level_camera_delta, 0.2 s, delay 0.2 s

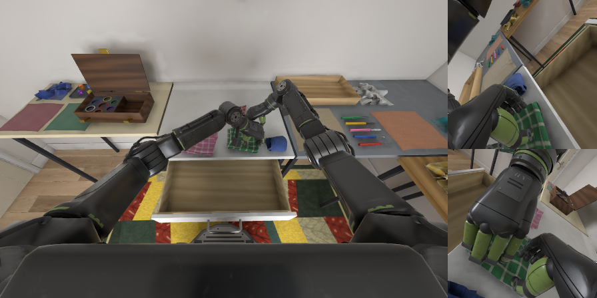R 139 541 492, 0 100 -7, -100 0 0, 38, tips 15 20 124, 21 73 126, 4 73 126, -13 74 121, -28 75 109. L 125 541 406, 0 99 16, -100 0 0, 38, tips 15 -20 124, 21 -74 125, 4 -73 125, -13 -73 122, -27 -76 110. Base. Head 0 55. Camera 1362, 0 82 57, 100 0 0

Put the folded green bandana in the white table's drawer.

R497519499501499500499t500500501i500500500m500500500r500500500l500500500 L498518500500500500501t500500500i500500500m500500500r500500500l500500500 E499500
